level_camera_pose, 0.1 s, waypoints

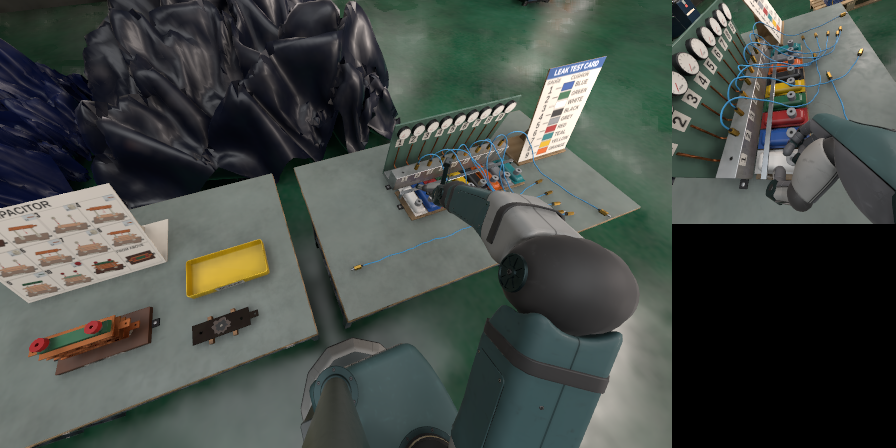R 303 619 502, -45 58 67, 84 53 11, 10, tips 17 29 107, 18 64 108, 6 43 75. Base. Head 70 60. Camera 1565, 0 87 50, 100 0 0
R576655376455558567584553511010t500500500i500500500m500500500 B500500500 E500500

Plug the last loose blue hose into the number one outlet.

R572655368453566559578562493010i500500501 E497499
